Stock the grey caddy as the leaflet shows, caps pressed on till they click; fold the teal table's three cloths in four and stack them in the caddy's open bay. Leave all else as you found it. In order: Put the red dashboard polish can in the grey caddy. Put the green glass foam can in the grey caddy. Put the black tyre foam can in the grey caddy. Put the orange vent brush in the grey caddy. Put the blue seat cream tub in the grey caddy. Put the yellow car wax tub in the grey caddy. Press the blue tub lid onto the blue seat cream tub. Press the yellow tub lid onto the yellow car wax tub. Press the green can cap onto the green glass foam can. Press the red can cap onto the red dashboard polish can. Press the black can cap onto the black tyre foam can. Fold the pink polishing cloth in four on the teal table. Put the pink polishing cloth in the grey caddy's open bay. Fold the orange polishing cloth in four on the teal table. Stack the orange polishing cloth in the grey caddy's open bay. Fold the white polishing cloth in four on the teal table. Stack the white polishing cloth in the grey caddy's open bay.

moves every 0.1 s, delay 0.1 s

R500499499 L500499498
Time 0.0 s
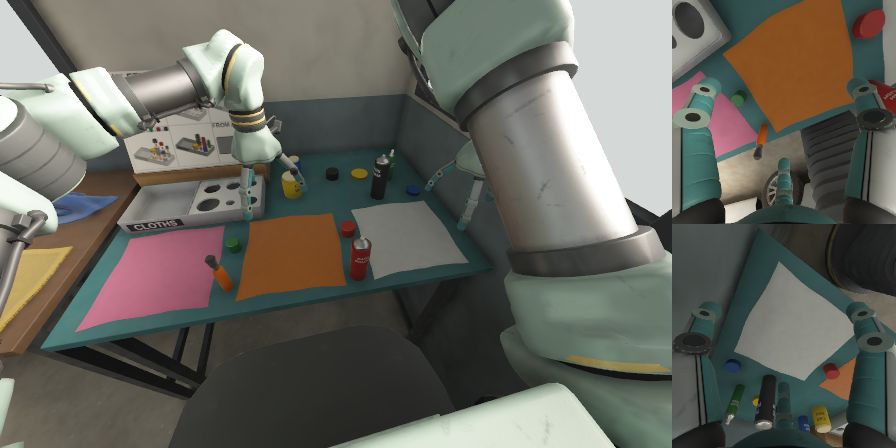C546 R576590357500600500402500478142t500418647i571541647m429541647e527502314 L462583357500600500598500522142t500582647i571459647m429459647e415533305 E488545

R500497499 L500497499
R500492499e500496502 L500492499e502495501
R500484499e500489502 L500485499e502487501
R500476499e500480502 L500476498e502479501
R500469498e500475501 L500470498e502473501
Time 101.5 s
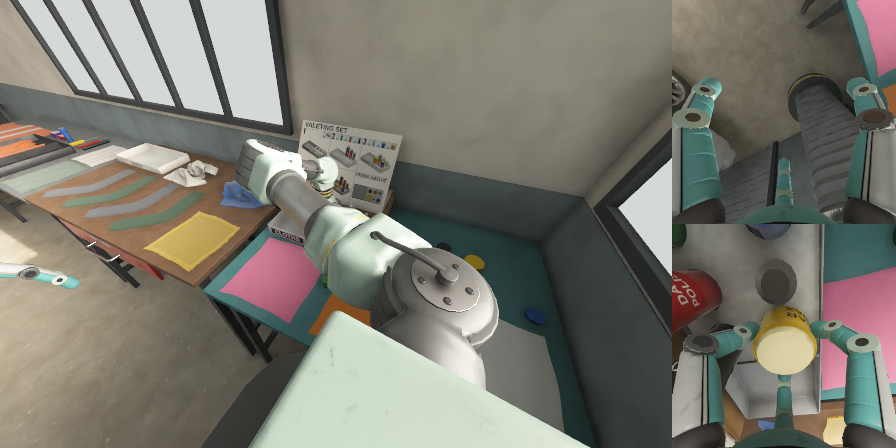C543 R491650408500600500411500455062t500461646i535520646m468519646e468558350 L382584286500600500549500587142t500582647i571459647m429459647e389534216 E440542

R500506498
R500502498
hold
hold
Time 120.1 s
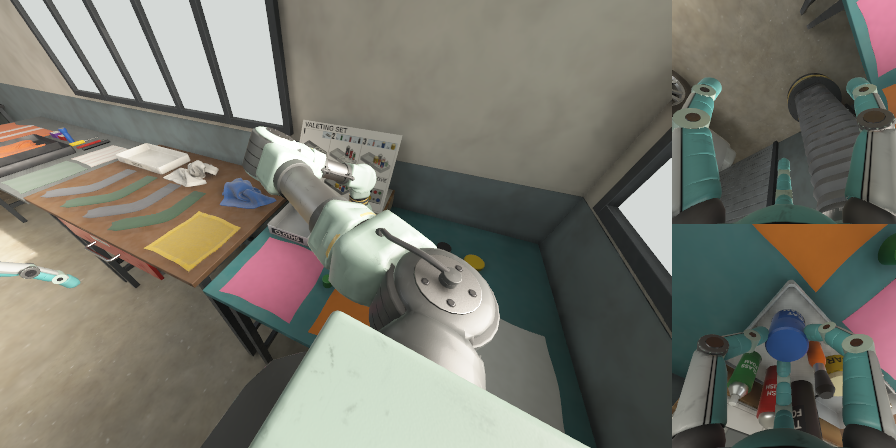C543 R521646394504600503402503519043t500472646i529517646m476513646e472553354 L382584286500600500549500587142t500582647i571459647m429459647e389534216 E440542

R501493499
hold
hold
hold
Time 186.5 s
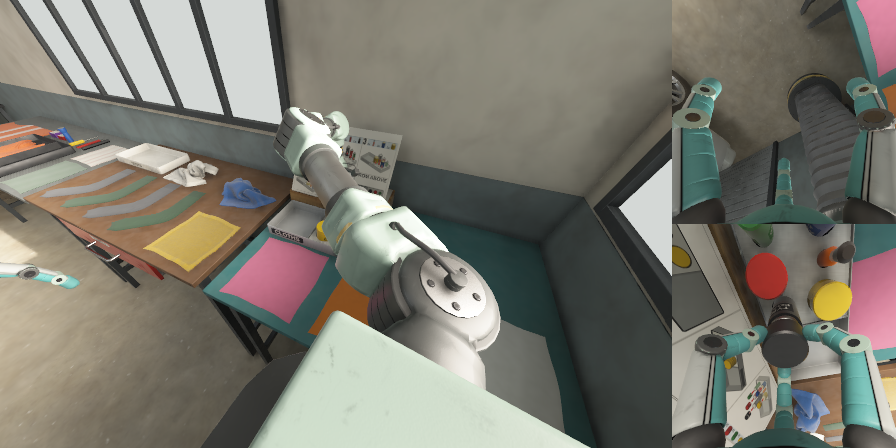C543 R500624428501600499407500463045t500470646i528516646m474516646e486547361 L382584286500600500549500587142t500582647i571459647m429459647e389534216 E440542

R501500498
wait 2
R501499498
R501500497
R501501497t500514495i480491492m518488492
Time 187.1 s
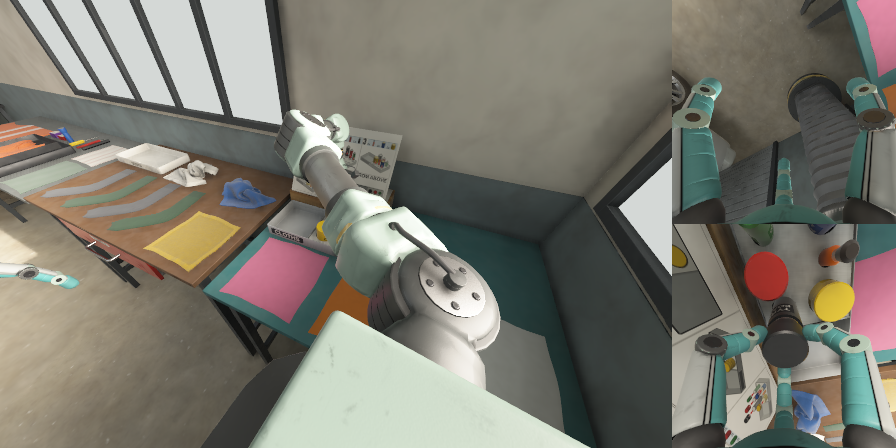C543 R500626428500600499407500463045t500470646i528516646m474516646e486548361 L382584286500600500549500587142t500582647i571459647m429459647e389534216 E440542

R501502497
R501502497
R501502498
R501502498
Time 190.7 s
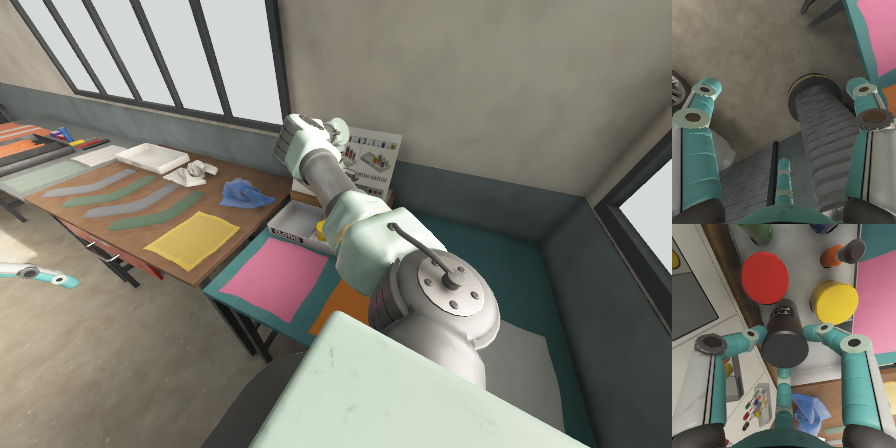C543 R500629428500600499407500463045t500470646i527516646m474515646e486550361 L382584286500600500549500587142t500582647i571459647m429459647e389533216 E440542

hold
R500496497
hold
hold
R501499498
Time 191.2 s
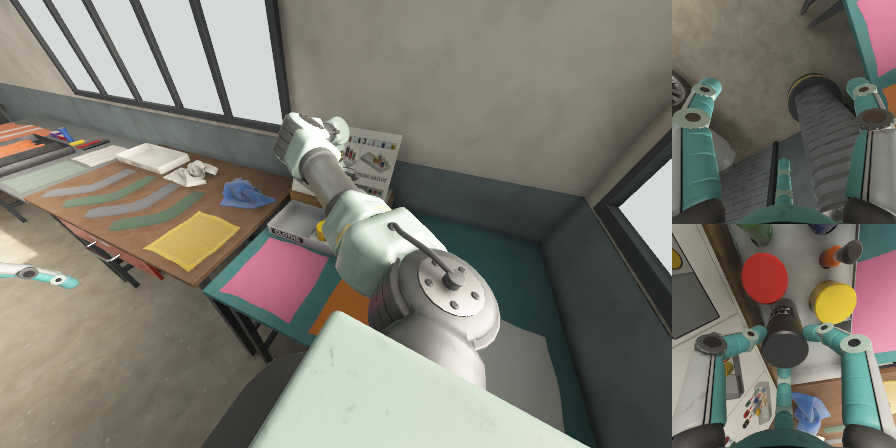C543 R500628428500600499407500463045t500470646i527516646m474515646e485549361 L382584286500600500549500587142t500582647i571459647m429459647e389533215 E440542

R501500498
R501501498
R501501498
hold
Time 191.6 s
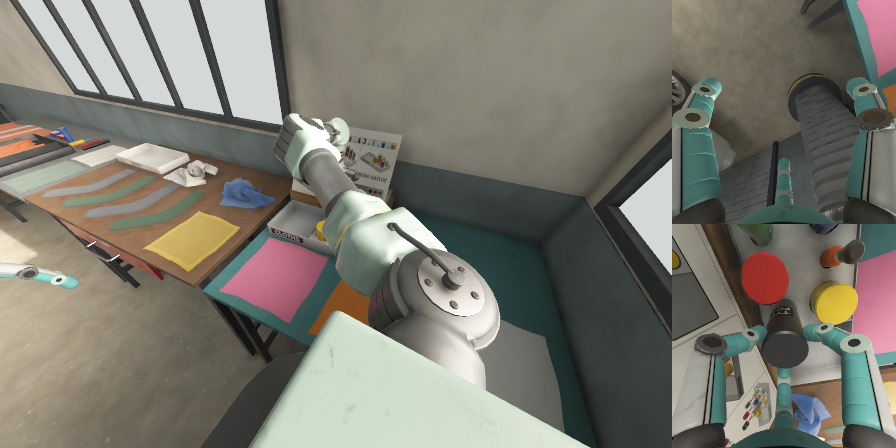C543 R500629428500600499407500463045t500470646i527516646m474515646e486550361 L382584286500600500549500587142t500582647i571459647m429459647e389533215 E440542

R500499498
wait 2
Rt500511497i486492495m514491495
Rt500504499i495497499m505497499
Rt500499500i501500500m499500500
Rt500498500i502501500m498501500
Rt500497500i502502500m497502500
R501499498t500496500i503502500m497502500
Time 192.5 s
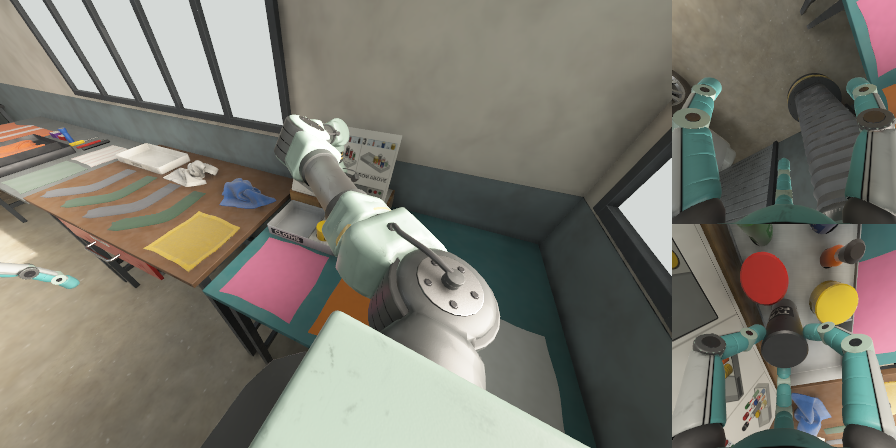C543 R500629428500600500407500463049t500468646i529516646m472516646e486550362 L382584286500600500549500587142t500582647i571459647m429459647e389534216 E440542

Rt500492500i506504500m494504500
Ri504503500
Ri503502500m496502500
Rm498501500
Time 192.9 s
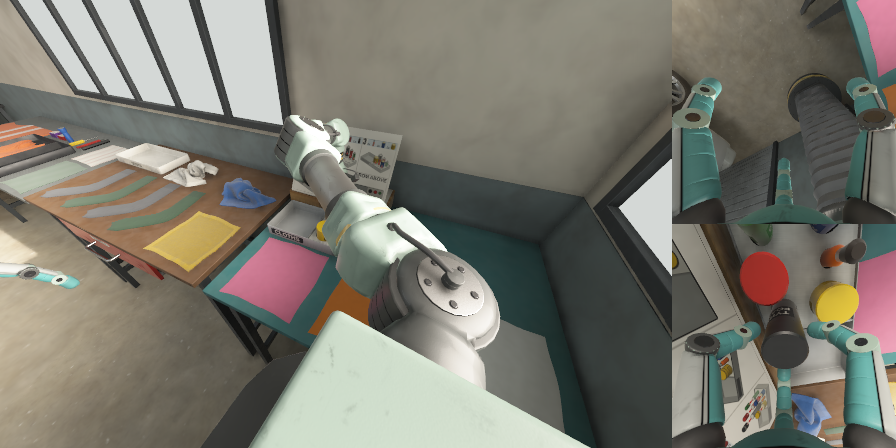C543 R500629428500600499407500463062t500460646i534520646m467519646e486550361 L382584286500600500549500587142t500582647i571459647m429459647e389534216 E440542

hold
hold
Ri501500501
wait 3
R500491498
R500484498
R500473498e502484498
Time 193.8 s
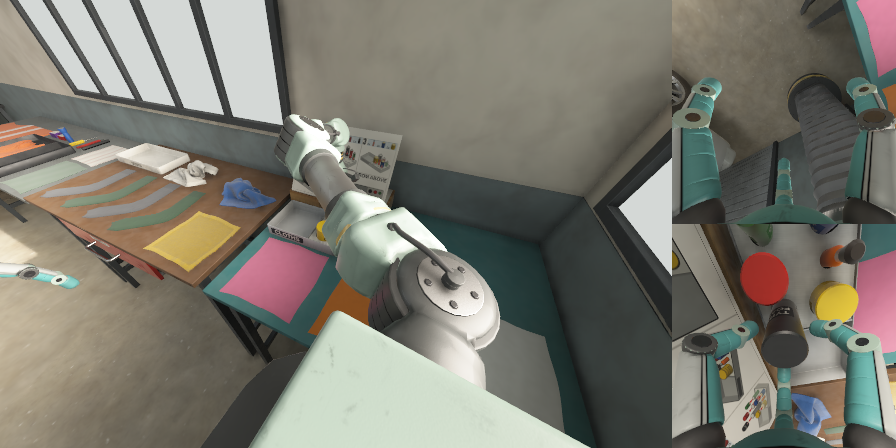C543 R500629428500600499407500463066t500459646i536520647m465520646e486550361 L382584286500600500549500587142t500582647i571459647m429459647e389534216 E440542

R501467497
R501465498
R501468498
R501475498
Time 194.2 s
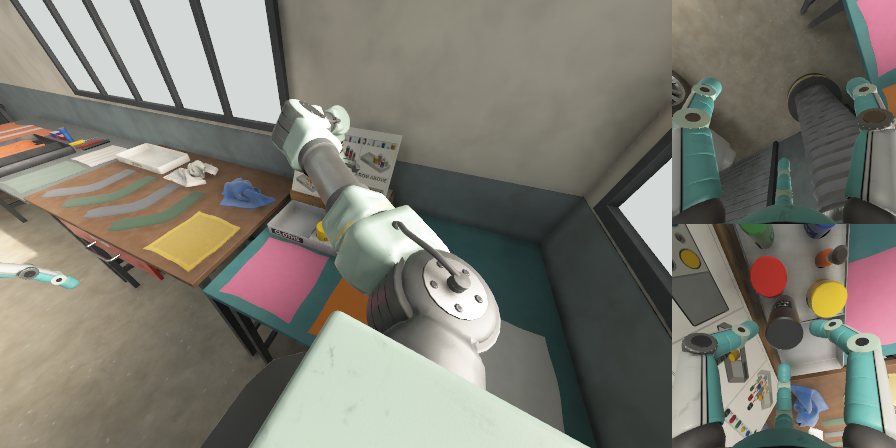C543 R500619428500600500407500463066t500459646i536520647m465520646e486544361 L382584286500600500549500587142t500582647i571459647m429459647e389534216 E440542

R500481498
R500488498
hold
hold
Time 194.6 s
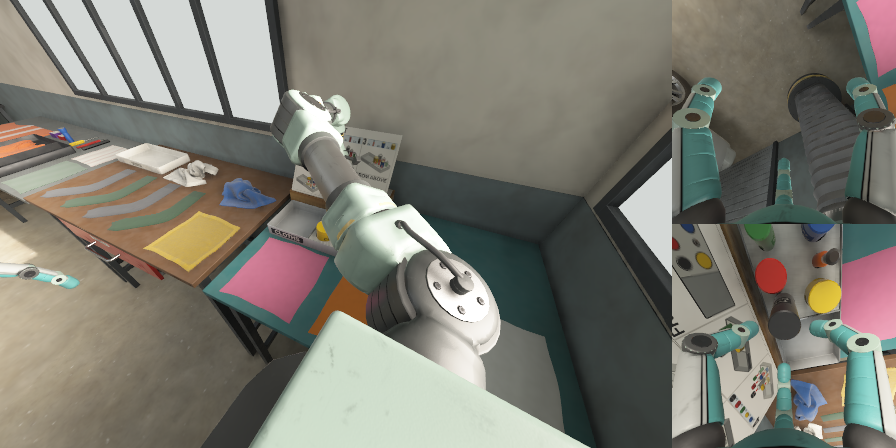C543 R500613428500600500407500463066t500459646i536520647m465520646e486540360 L382584286500600500549500587142t500582647i571459647m429459647e389534216 E440542

hold
R492497495500499500500t500504500i496498500m503498500 L500503495500499500500t500496500i496502500m504502500
R482495492t500512500i489494500m510494500 L499508493500497500500t500488500i489506500m511506500
R468493487500498500500i489494500m510494500 L497515489500496500500t500488500i490506500m510506500
R458491484501497500500i493496500m507496500 L496520487500494500500t500490500i491506500m509506500
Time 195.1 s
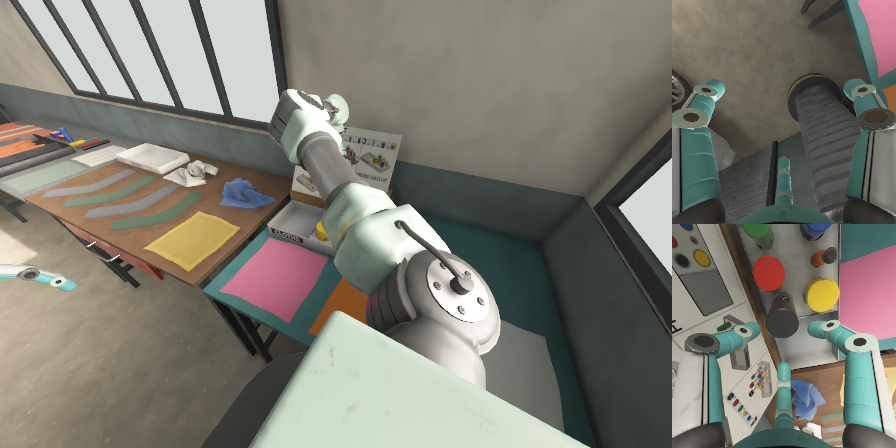C543 R498613427500600499407500462057t500464646i532518647m468518646e485539359 L382585285500600500549500587137t500577647i566462647m434462647e388534215 E440542

R452491482501496500500t500506498i491495497m508495497 L495523485501494500500t500494500i491506500m509506500
R450490482500496500500t500503500i497498500m502499500 L495524484501493500500t500495500i490505500m510505500
R451490482500496500500t500504499i493496498m506497498 L495524485500493500500t500495500i490505500m510505500
R451490482500496500500t500511497i486492494m513492495 L496524485500493500500t500494500i490505500m510505500
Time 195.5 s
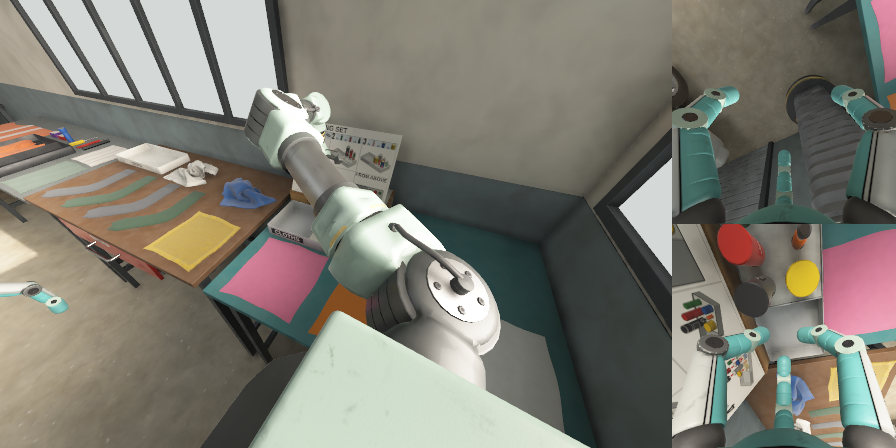C543 R484611423500600500409500459036t500473645i522512646m478513645e476538353 L381592282500600500543500590110t500565647i554469647m446469647e386539211 E440542

R451491482500496500500t500501500i498499499m501499500 L496524486500493500500t500492500i490506500m510506500
R451491482500496500500t500504499i495497498m505497499 L496525485500493500500t500492500i490506500m510506500
R450490482500496500500t500494503i509505504m493505504 L495524485500493500500t500491500i490506500m510506500
R451490482500496500500e486503488 L495524484500493500500t500492500i490506500m510506500
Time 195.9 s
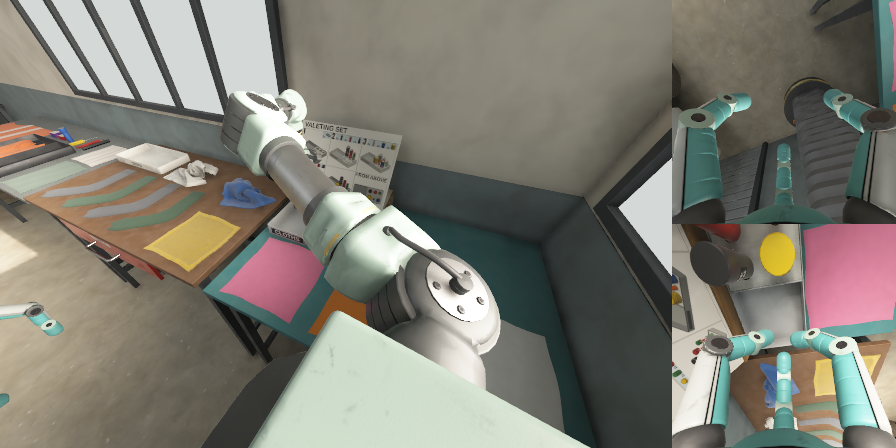C543 R467608417501600500411501455023t500478645i515508643m483509644e468538347 L379600278500600500535500594086t500556647i542476647m458476647e384545207 E440542

R455491483 L496522486500494501500t500492500i489506500m511506500
R461492484500497501500i503502501 L497519487500495500500t500489500i489506500m511506500
R471493488m499500500 L498514490500496500500t500488500i490506500m510506500
R479495491500498501500m499500500 L499510493500497500500t500488500i495503500m505503500
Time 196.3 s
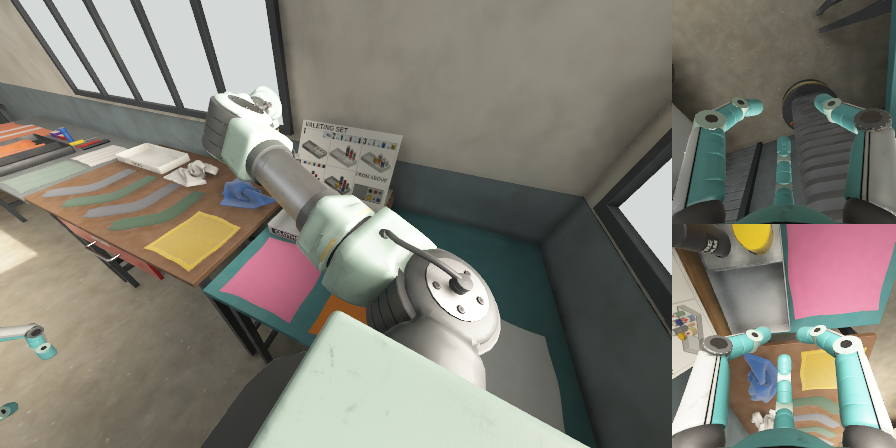C543 R453605413501600500413501452035t500474647i522512646m478513647e463537343 L377608273500600500529500596060t500545647i529483647m471483647e382550203 E440542

R488496494 Lt500487500i496502500m504502500
Lt500497499i496503499m504503499
Lt500491497i487508495m513508495
L501499498t500497499i498501499m502501499
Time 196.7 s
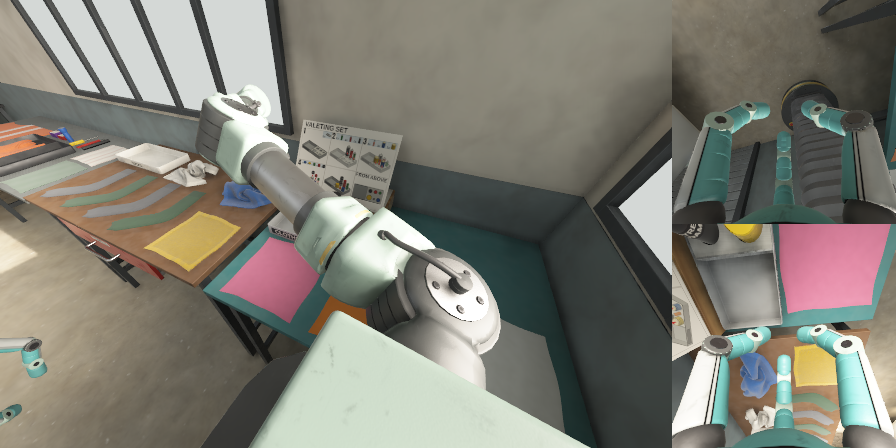C543 R447605411500600500413500450036t500474647i522513646m478513647e462538342 L377611272500600500526500597040t500531647i523487647m477487647e382552201 E440542

Lt500491498i493504497m507504497
Lt500500501i506496502m494496502
Lt500500501i501499500m499499500
Li506496502m494496502
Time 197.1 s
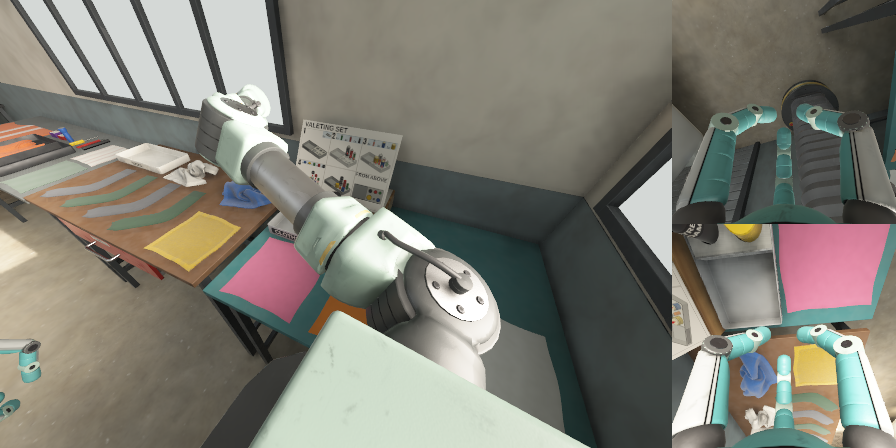C543 R446604411500600500413500450036t500474647i522513646m478513647e462538341 L377611272500600500526500597026t500525645i516491644m484491644e382552201 E440542

L501498497t500500501
L501497497
hold
hold
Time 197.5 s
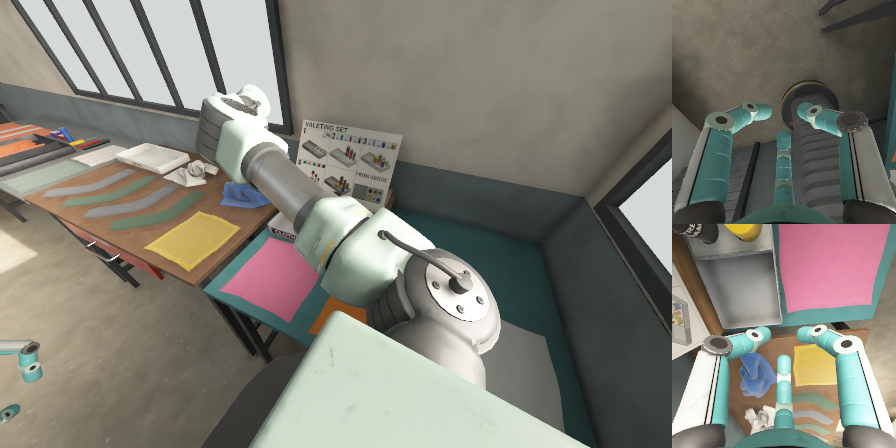C543 R446604411500600500413500450036t500474647i522513646m478513647e462538341 L377611271500600500526500597035t500526647i522487646m478487646e382552201 E440542

hold
hold
L501499499 B501501497
B503504491
B506508483
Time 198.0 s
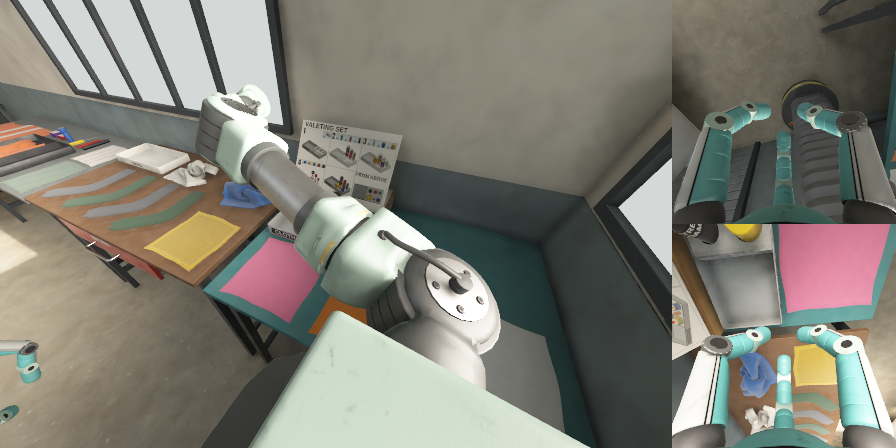C543 R446604411500600500413500450036t500474647i522513646m478513647e461538342 L377610271500600500526500597036t500526647i522487646m478487646e382552201 E440542

B509511475
B512514468
B514517461
B517521454
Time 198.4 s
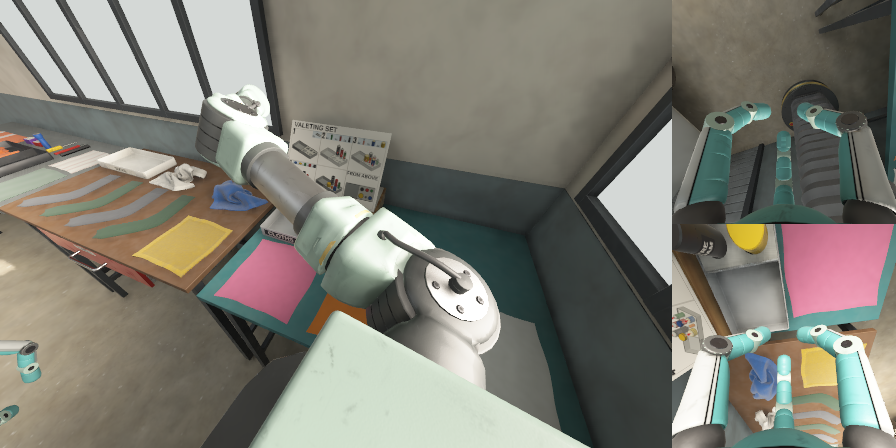C543 R446604411500600500413500450036t500474647i522513646m478513647e461538342 L377610271500600500526500597036t500526647i522487646m478487646e381552201 E440542

B519523447
B522526440
B524527435
B526530430
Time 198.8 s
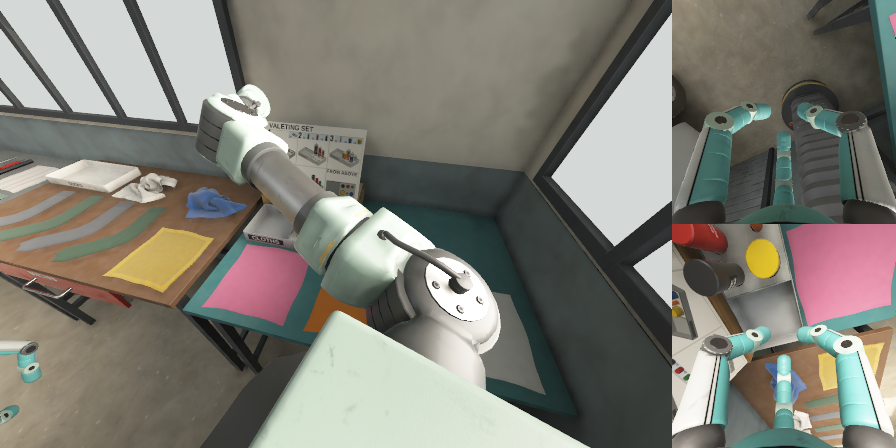C543 R446604411500600500413500450036t500474647i522513646m478513647e461538342 L377610272500600500526500597036t500526647i522487646m478487646e381552201 E440542

B528531426
B530533421
B531534418
B532536415
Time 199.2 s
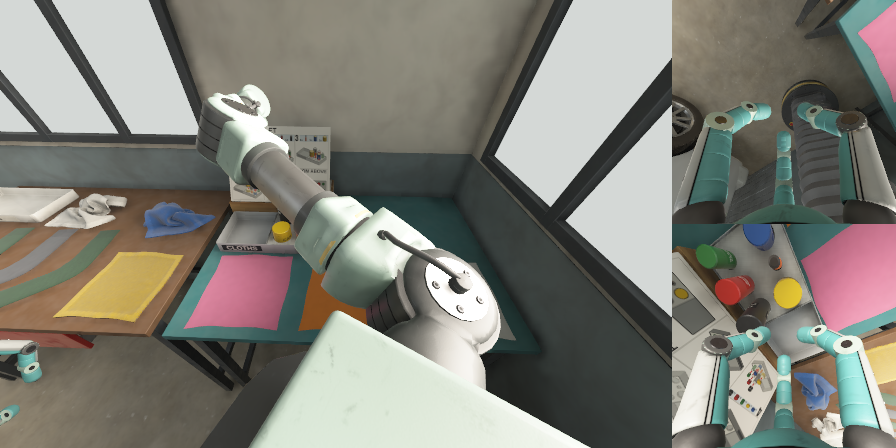C543 R446604411500600500413500450036t500474647i522513646m478513647e461538342 L377610272500600500526500597036t500526647i522487646m478487646e381552201 E440542

B533537413
B534538411
B534537410
B534537410
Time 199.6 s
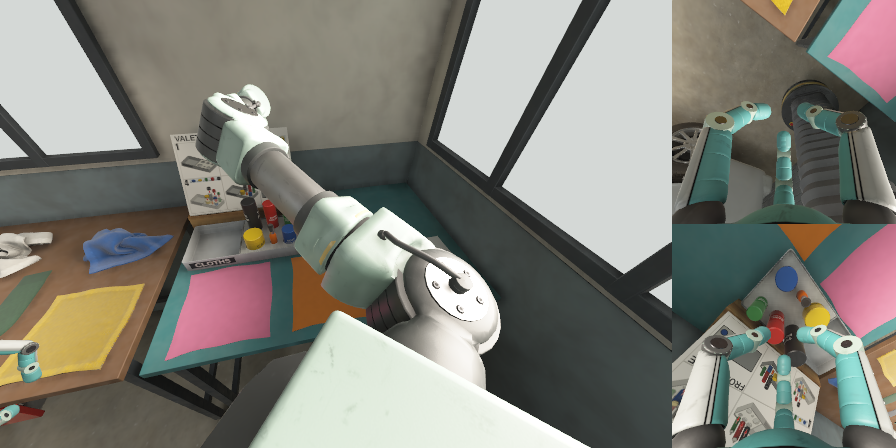C543 R446604411500600500413500450036t500474647i522513646m478513647e461538342 L377610272500600500526500597036t500526647i522487646m478487646e381552201 E440542

B534537410
B533537412
B533537413
B532536416
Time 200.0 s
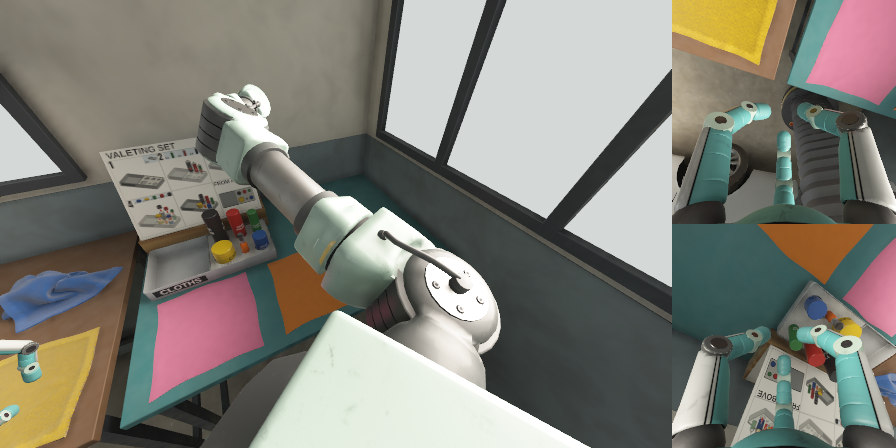C543 R446604411500600500413500450036t500474647i522513646m478513647e462538342 L377611272500600500526500597036t500526647i522487646m478487646e382552201 E440542

B531534419
B529532423
B527531427
B525529431
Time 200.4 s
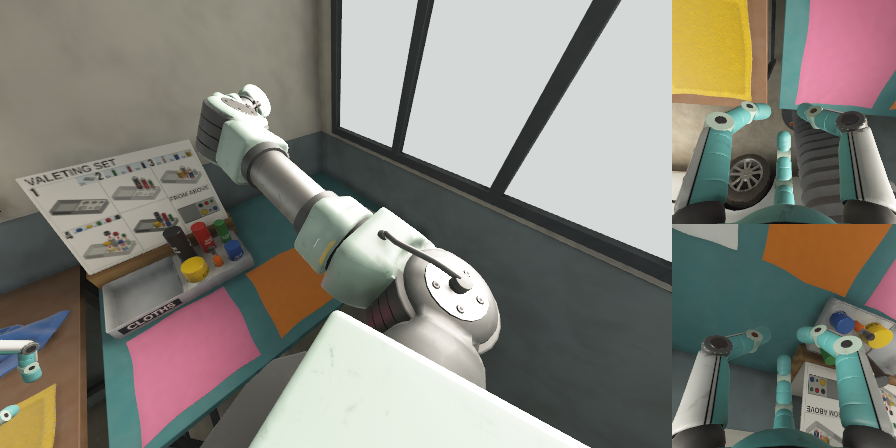C543 R447604411500600500413500450036t500474647i522513646m478513647e462538342 L377611272500600500526500597036t500526647i522487646m478487646e382552201 E440542

B523527437
B521524443
B518522450
B516519456
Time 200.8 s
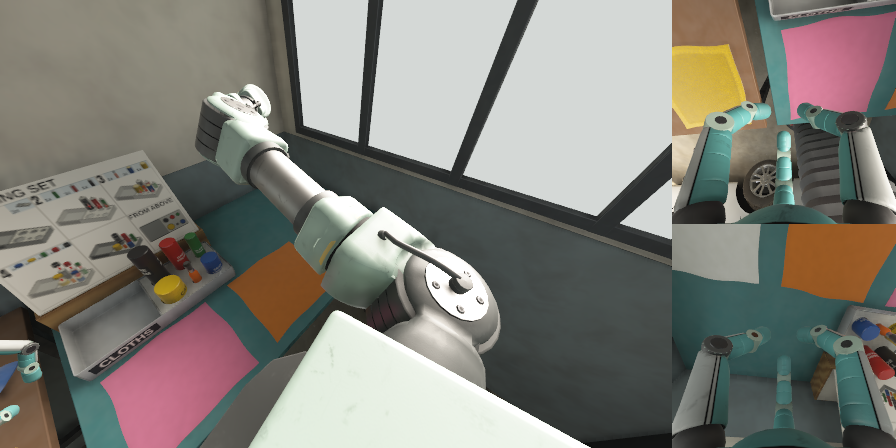C543 R447604411500600500413500450036t500474647i522513646m478513647e462538342 L377610272500600500526500597036t500526647i522487646m478487646e382552201 E440542

B513516463
B511513470
B508510478
B505507485
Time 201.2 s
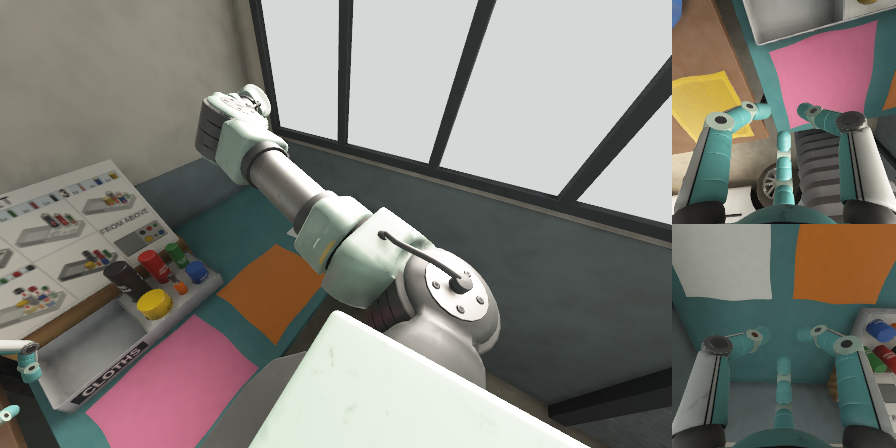C543 R447604411500600500413500450036t500474647i522513646m478513647e462538342 L377611271500600500526500597036t500526647i522487646m478487646e382552201 E440542

hold
hold
hold
hold
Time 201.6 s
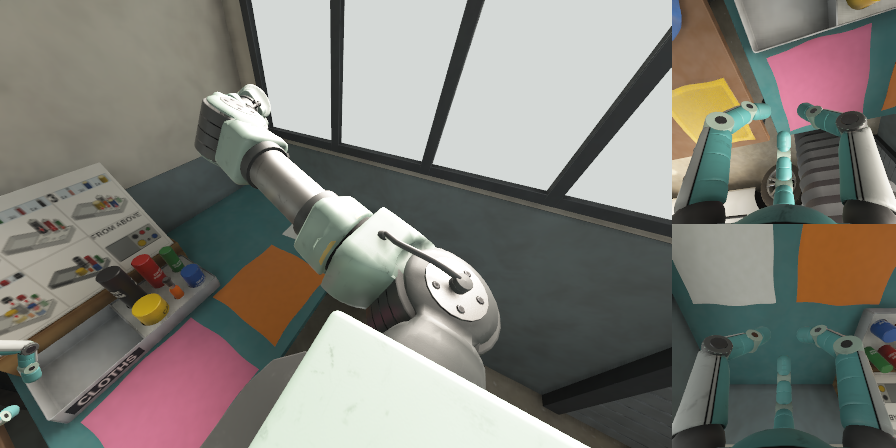C543 R447604411500600500413500450036t500474647i522513646m478513647e462538341 L377611271500600500526500597036t500526647i522487646m478487646e382552201 E440542

hold
hold
hold
hold
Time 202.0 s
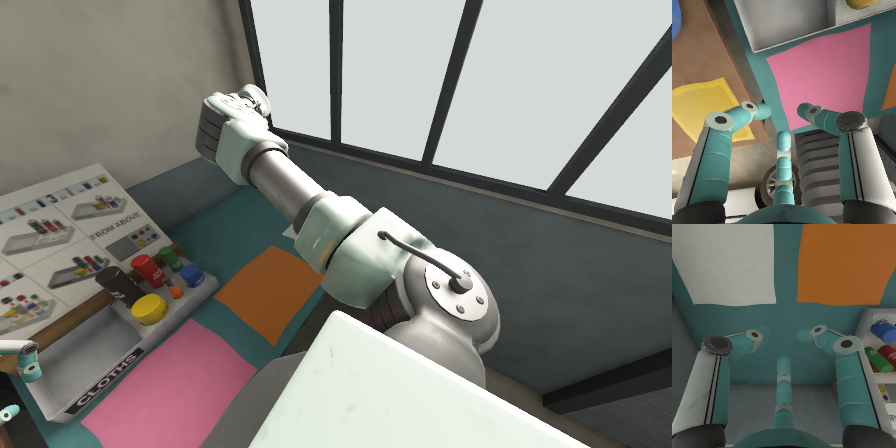C543 R446605411500600500413500450036t500474647i522513646m478513647e461538341 L377610272500600500526500597036t500526647i522487646m478487646e382552201 E440542

hold
E505501
E523503
E554507
